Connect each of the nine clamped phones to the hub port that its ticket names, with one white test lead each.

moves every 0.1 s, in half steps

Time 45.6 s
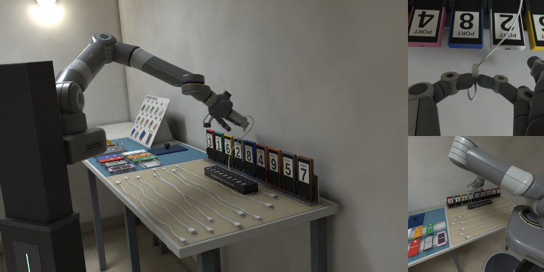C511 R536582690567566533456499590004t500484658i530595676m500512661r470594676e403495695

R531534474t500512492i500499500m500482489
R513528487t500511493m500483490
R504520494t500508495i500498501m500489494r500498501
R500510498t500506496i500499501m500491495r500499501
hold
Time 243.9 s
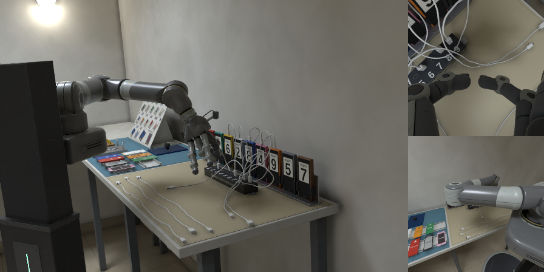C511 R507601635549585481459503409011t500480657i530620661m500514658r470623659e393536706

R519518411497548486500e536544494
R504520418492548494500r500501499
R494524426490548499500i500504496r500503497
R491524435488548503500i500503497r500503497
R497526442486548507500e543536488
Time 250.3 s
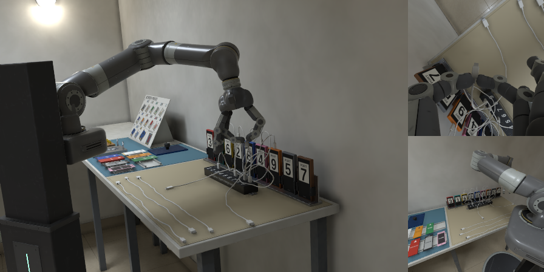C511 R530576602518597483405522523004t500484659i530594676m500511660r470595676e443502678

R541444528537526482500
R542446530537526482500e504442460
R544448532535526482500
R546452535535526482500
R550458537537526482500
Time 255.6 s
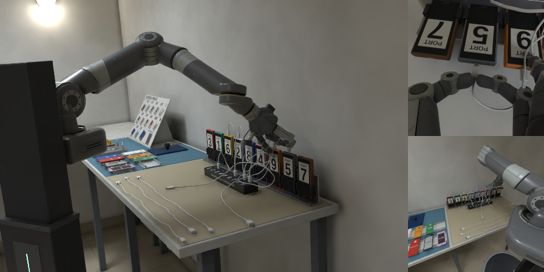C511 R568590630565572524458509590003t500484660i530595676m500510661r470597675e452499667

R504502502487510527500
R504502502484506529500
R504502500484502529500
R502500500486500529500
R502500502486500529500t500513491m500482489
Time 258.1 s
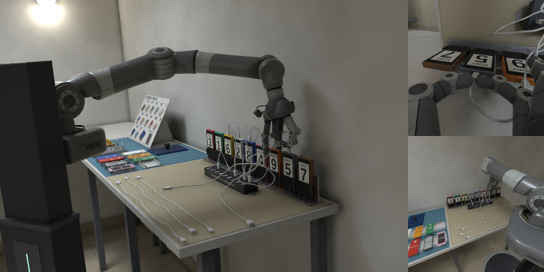C511 R568592630515598484457521588003t500483660i530595676m500510659r470595676e462513662

R500530504
R504528504
R502524504
R500518502
R498512502
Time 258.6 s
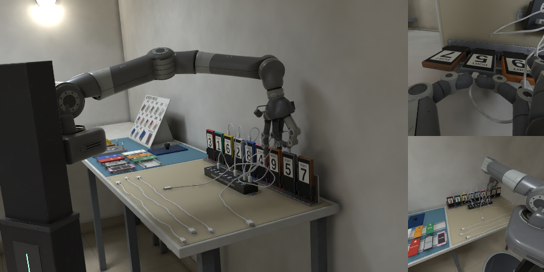C511 R568592630515598484457521588004t500483660i530595676m500509659r470595676e462513661

R498508502
R498506502
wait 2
R500504502t500518488i500503499m500478485r500503499
R500500502t500510493i500514492m500490493r500514493
R498496502t500499497i500517491m500505499r500522488
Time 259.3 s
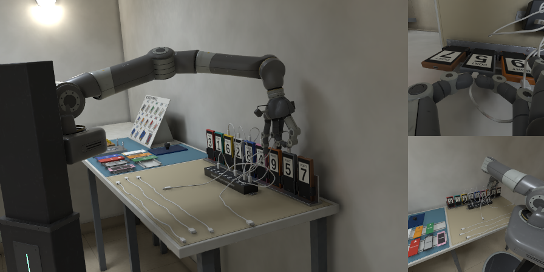C511 R568591630514598485457520588003t500483660i530599675m500509660r470599675e462513661

R498488502t500495498i500526483m500510500r500521487
R498474502500500500500i500518488m500511501r500514490
R498464504t500495499r500507494
R498452504t500498500i500505495m500503501r500505495
R496444504r500505496
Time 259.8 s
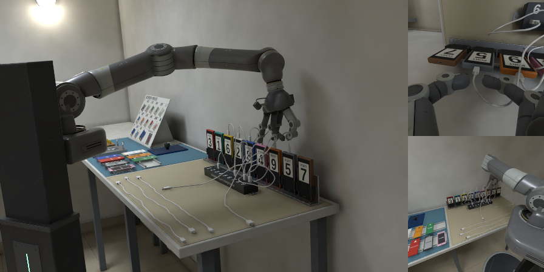C511 R567584631514598485457520588019t500478658i530622659m500520660r470619662e461508661

R492444502
R488450497i500501499r500503497
R488464495r500505496
R488478493
R492490496
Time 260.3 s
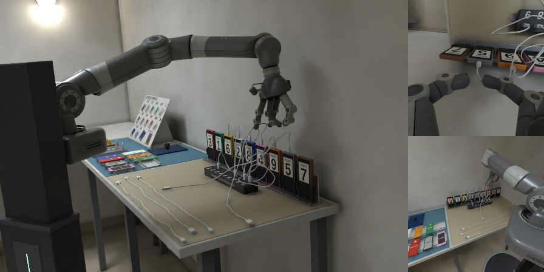C511 R564572630514598485457520588019t500478658i530624657m500520660r470622660e458502661

hold
hold
hold
hold
hold
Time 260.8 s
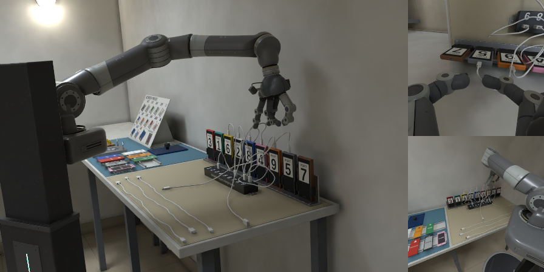C511 R564572630514598485457520588019t500478658i530624657m500520660r470624658e458501661

R474496501
R444496503500500502500
R413508519499502510500e451480547
R394524532501506522500e454490544
R392536540500508532500
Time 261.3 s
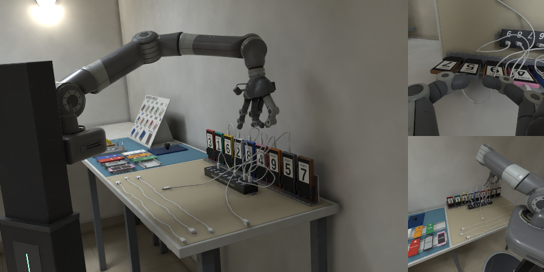C511 R547574633506599485457516589019t500478658i530624657m500520660r470624658e448497671

R393542544500508540500
R395546549500510542500
R397550551500510542500
R399552551500510542500
R401554551500510544500
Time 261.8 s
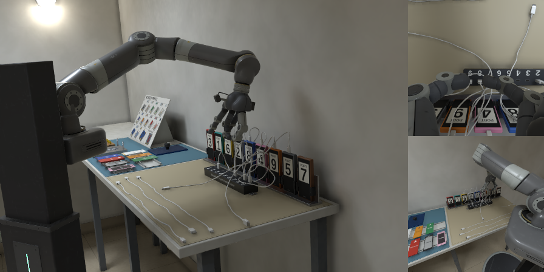C511 R517587647470594487462501592019t500478658i530624657m500520660r470624658e444498675

R403558553502510544500
R403560553502510542500
R403562551502510540500
R405566551502508536500
R407570551501506524500e489532525
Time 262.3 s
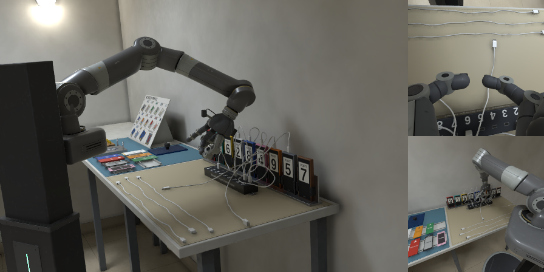C511 R490603661437577491472488595019t500478658i530624657m500520660r470624658e446504676

R409572551499504512500e466530542
R422568542e462528542
R440560531e470526532
R465548520e483524521
R481538511502500500500
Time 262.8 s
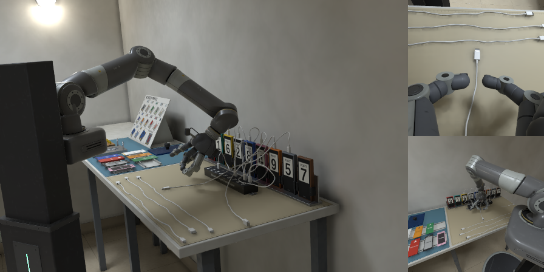C511 R472619672433574492474487596019t500478658i530624657m500520660r470624658e438512685

R492520506
hold
hold
hold
hold
R490506497
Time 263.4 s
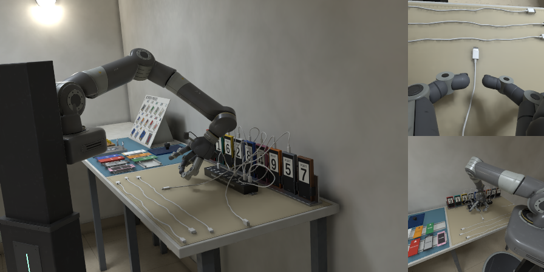C511 R471623673433574493474486596019t500478658i530624657m500520660r470624658e438513686

R474514495
R454528494500498500500
R440538491
R452536491
R474526497
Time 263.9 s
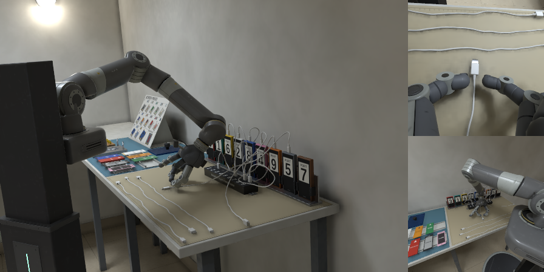C511 R459630671433574492473486595019t500478658i530624657m500520660r470624658e432515691

R488518497
R494514500
R498510500
R500506500
hold
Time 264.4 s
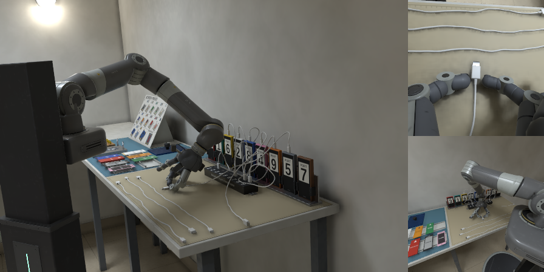C511 R458634670433574492473486595018t500479657i530624657m500520660r470624658e431517691

hold
Rt500504501m500495500r500501499
hold
Rm500495500
Rt500503501m500495500
Rt500503501m500495500
Rt500500499i500500501m500496498
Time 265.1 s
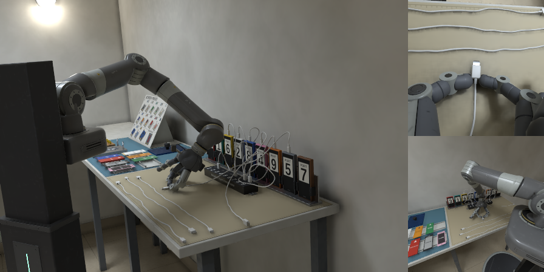C511 R458633670433574492473486595009t500482658i530624657m500515661r470623659e431517691

Rt500501498i500497503m500495496r500499500
Ri500495505r500498501
R500502502t500504499i500493506m500493497r500498501
R500496502r500499500
R500488500
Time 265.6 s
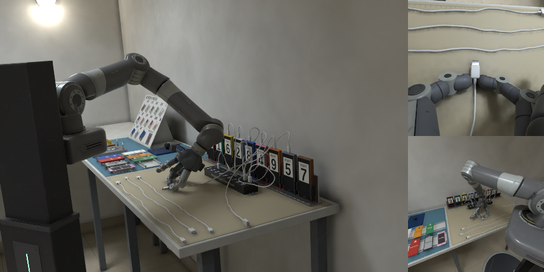C511 R458633671433574492473486595009t500482658i530618663m500514660r470617663e431517691

R500478500t500506497i500497502m500492496r500501500
R500468500i500496503m500491496r500502499
R500462500t500507497i500494504m500490495r500500499
R500468500i500492505r500495503
Ri500492505r500492506
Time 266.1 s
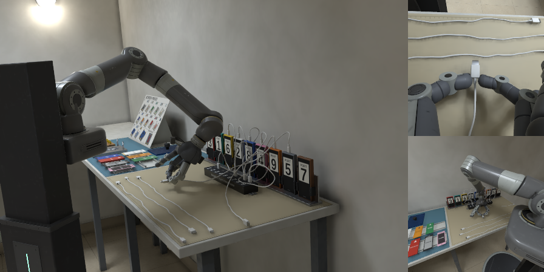C511 R458625671433574492473486595008t500482658i530611667m500514661r470614666e430511691

Ri500492505r500492505
Ri500492505r500492505
Ri500492505r500495503
R500488500t500507495i500493503m500489494r500494503e494500504
R500470500i500496502r500494503e490486501
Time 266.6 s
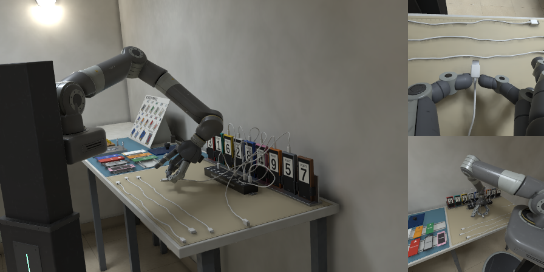C511 R458624671433574492473486595008t500482659i530600674m500514661r470604672e429510691

R502448500i500497501
R506426502502500498500i500497501r500495502
R512406505509504490500
R518392505517510479500t500508495r500495502
R522394507524512471500r500497501
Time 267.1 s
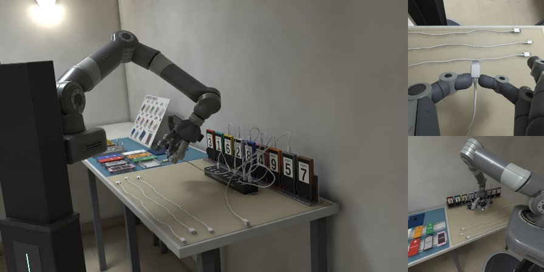C511 R460603672440580500475482595008t500482658i530595676m500514661r470596675e422491687

R524410507526514469500e444412469
R526426507526518467500
R528432509526518465500m500488494
R531432512526518465500m500489494
R535436514526518465500
